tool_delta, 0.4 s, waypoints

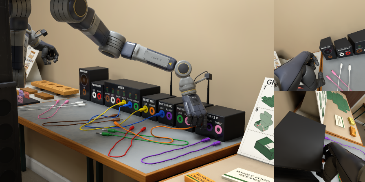R 238 470 1589, 1 95 31, 38 28 -88, 5, tips 12 33 105, 18 61 107, 7 45 63, -10 43 56, -22 42 51. L -428 291 2119, 25 97 3, -47 15 -87, 12, tips 17 -28 106, 17 -66 108, 6 -43 74, -10 -40 66, -21 -39 60. Base. Camera 504, 0 20 98, 100 0 0

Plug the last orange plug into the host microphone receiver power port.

R499499497500500500506t505495501i499505500m500499511r500497508l500499506 L500500500500500500501t500500500i500500500m500500501r500500499l500500499 B500500500
